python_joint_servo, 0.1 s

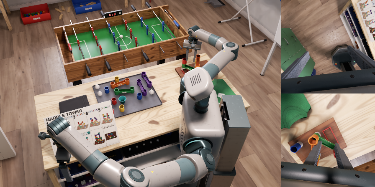R joints 89 135 -96 86 -90 84 -125, -20 -844 178, -1 -1 -100, 97 -26 0, 43. L joints 131 36 -114 81 121 -97 40, 628 272 500, 0 0 -100, 0 -100 0, 128. Torso joints 736. Base. Camera 295 916 1610, 3 -70 -72, -100 -3 -2
right.servo_j([1.560, 2.360, -1.667, 1.496, -1.566, 1.463, -2.175])
right.gripper.move(0.043)
left.servo_j([2.280, 0.624, -1.986, 1.410, 2.118, -1.699, 0.702])
left.gripper.move(0.128)
torso.move(0.736)
base.move(0.000, 0.000, 0.000)

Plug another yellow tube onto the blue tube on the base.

right.servo_j([1.565, 2.348, -1.686, 1.723, -1.587, 1.445, -1.820])
right.gripper.move(0.054)
left.servo_j([2.282, 0.623, -1.985, 1.408, 2.119, -1.701, 0.701])
